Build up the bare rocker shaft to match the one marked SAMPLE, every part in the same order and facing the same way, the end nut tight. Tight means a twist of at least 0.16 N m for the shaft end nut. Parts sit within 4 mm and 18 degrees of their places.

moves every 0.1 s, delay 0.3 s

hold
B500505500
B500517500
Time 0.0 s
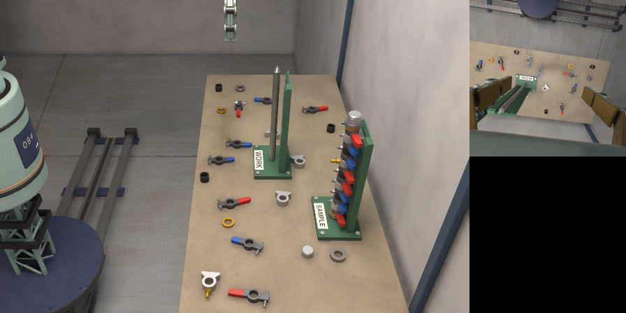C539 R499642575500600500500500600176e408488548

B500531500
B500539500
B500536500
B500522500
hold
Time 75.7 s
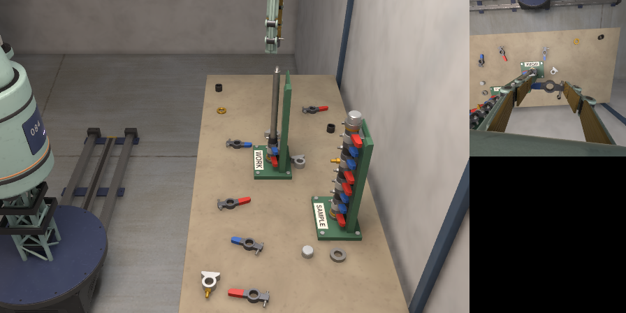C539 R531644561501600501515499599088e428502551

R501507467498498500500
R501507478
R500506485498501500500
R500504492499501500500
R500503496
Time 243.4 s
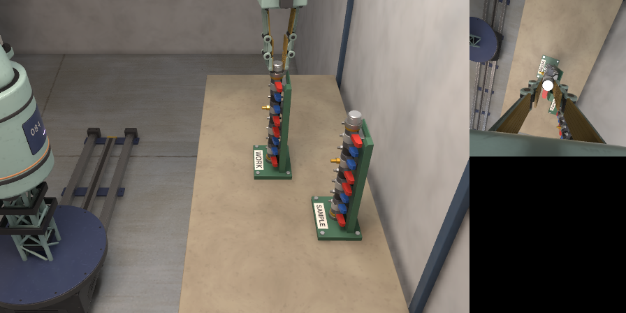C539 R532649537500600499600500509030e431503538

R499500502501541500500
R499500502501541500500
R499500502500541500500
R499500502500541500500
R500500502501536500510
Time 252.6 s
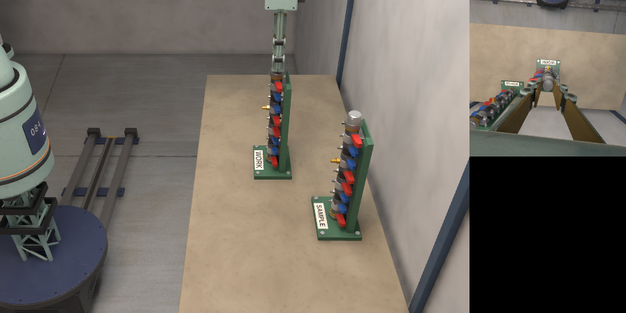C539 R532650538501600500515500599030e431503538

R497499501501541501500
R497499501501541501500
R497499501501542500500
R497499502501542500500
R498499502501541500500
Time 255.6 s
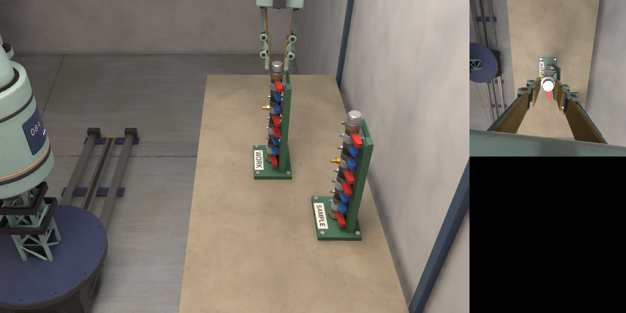C539 R532650538500600500600500495038e431503538

R500500500500459500500
R500500500500459500500
R500500500500459500500
R500500500500460500500
R500500500500460500500
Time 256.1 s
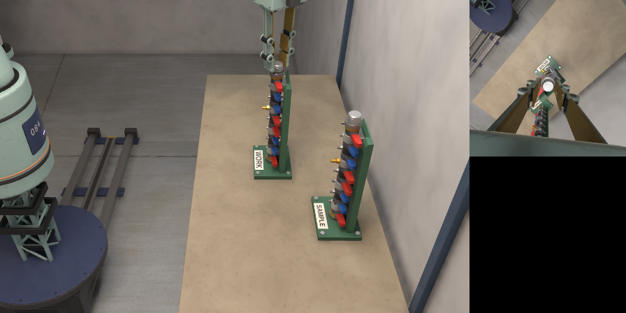C539 R532649538500600500576500565038e431503538

R500500500500459500500
R500500500500459500500
R500500500500459500500
R500500500499459500500
R500500500499459500500
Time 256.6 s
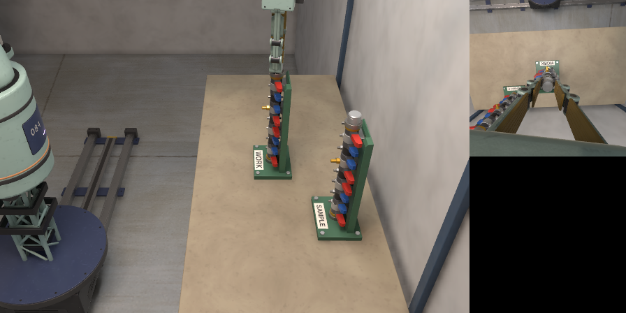C539 R531649538500600500511500599038e431503538

R500499500500459500500
R500500500500459500500
R500500500500459500500
R500500501500459500500
R500501500500459500500
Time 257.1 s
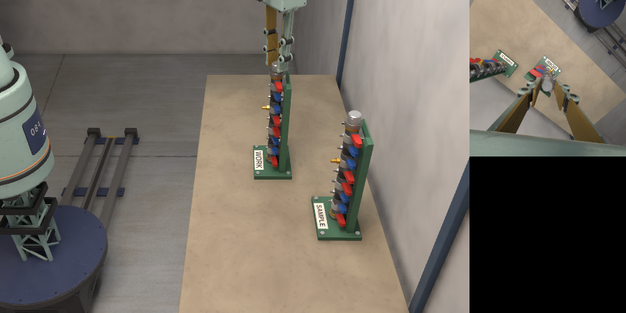C539 R532650538500600500440500580038e431503538

R500500500500459500500
R500500500500459500500
R500500500500459500500
R500500500500460500500
R500499500500460500500
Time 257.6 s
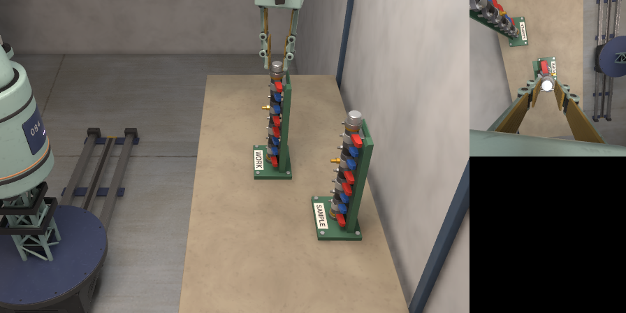C539 R532649538500600500401500516038e431503538

R500500500500459500500
R500500500500459500500
R500500500500459500500
R500500500500459500500
R500500500500459500500
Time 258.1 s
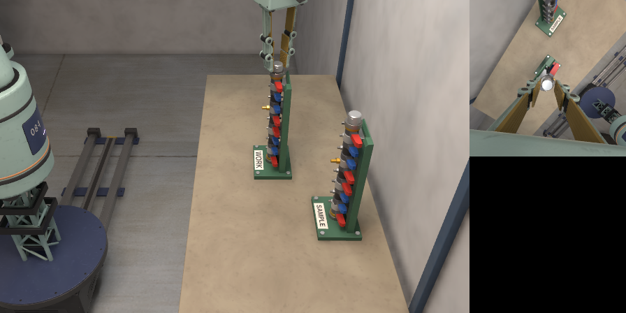C539 R531649538500600500417500444038e431503538

R500500500500467500500
R500500500500483500500
R500500500500495500500
hold
R501500500500500500485
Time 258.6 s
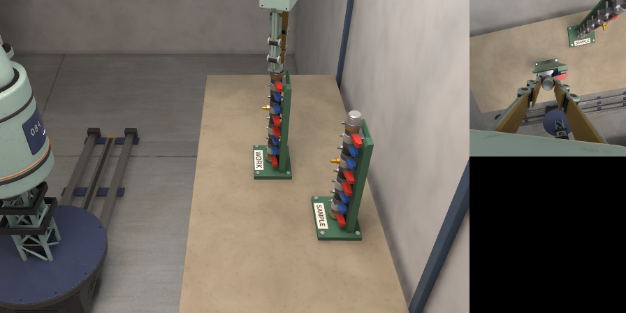C539 R531650538500600500470500405038e431503538

hold
hold
hold
hold
hold
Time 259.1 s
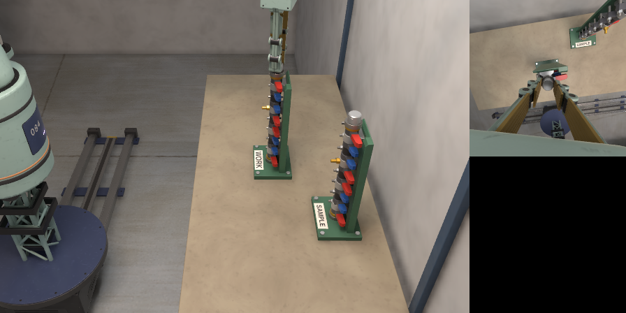C539 R532649538500600500471500404031e431503538

hold
R500501500500501500490
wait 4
R500501500500516500500
R500501500500533500500
R500501500500541500500
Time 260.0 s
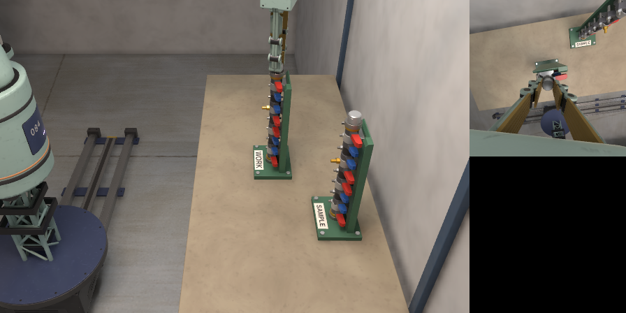C539 R532649538500600500471500404030e431503538

R500501500500542500500
R499501500500542500500
R499501500500541500500
R499501499500541500500
R499501499500541500500
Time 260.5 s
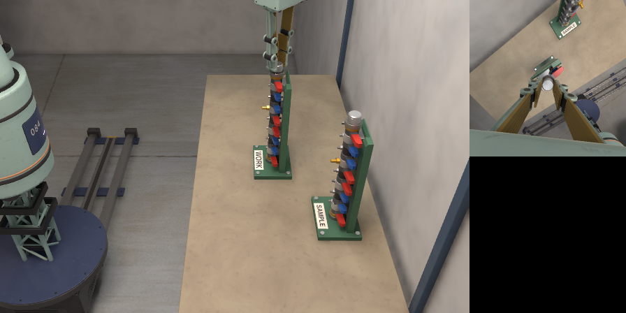C539 R532649538500600500426500433030e431503538

R499501499500541500500
R499501499500541500500
R498501499500541500500
R498501499500541500500
R498501499500541500500
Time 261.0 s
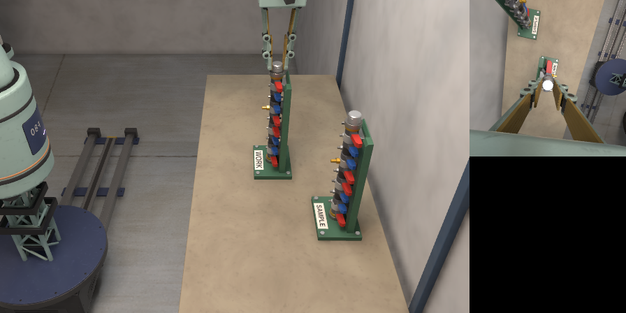C539 R532649538500600500400500502030e431503538

R498501499500541501500
R498501499500541501500
R498501500500541501500
R497501500500541501500
R497501500500541501500
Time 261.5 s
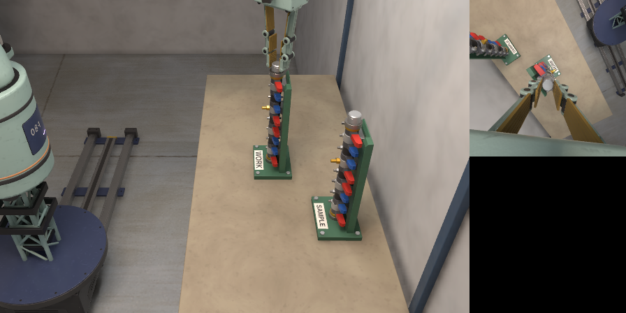C539 R532649538501600500429500570030e431503538

R497501500500542501500
R497501500500541501500
R497501500500541501500
R497501500501541501500
R497501500501541501500
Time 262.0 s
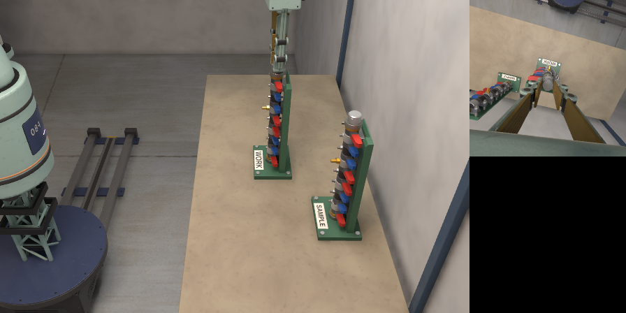C539 R532650538501600500497500600030e431503538

R497501501501541501500
R497501501500541500500
R498501501500541500500
R498501501501541501500
R498501501502541501500
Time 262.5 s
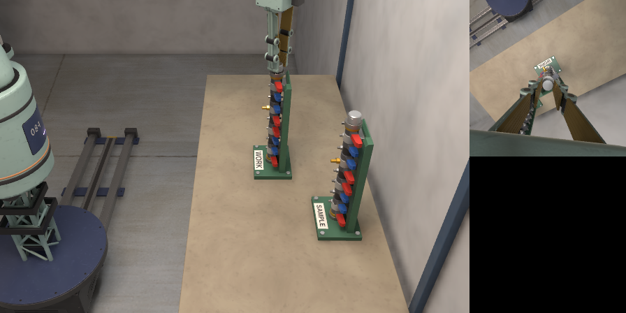C539 R532650537501600500566500575030e431503538

R498501501501541500500
R498501501500541500500
R498501501500541500500
R499501502501541500500
R499501502500541500500
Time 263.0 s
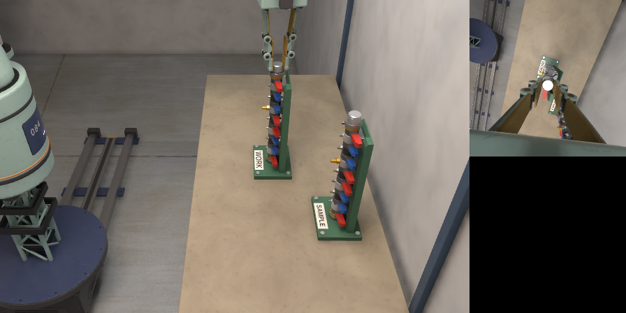C539 R532650537500600500600500509030e431503538

R499501501500541500500
R499501501501541500500
R499501501501541500500
R499501501500541500500
R499501501500536500510
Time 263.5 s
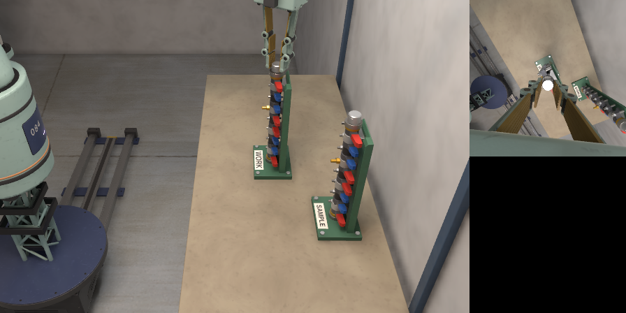C539 R532650538500600499579499438030e431503538

R499501501501521500508
hold
hold
R500499500500494500500
R501500500500479500500
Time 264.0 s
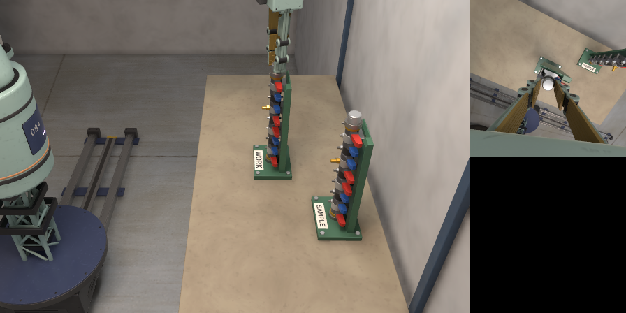C539 R531650538500600500526500404040e431503538

R500500500500465500500
R500500500500459500500
R500499500500458500500
R500500500500458500500
R500501500500458500500
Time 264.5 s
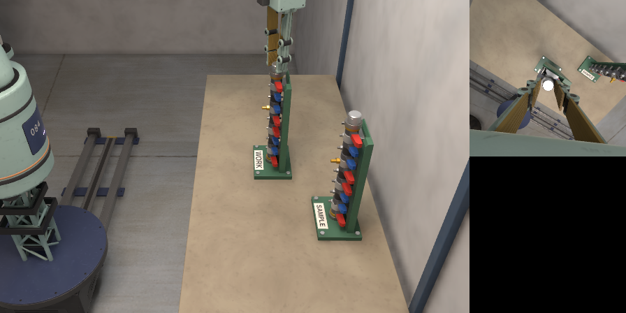C539 R532650538500600500551500414038e431503538

R500500500500459500500
R500500500500459500500
R500500500500458500500
R500500500500458500500
R500500500500459500500
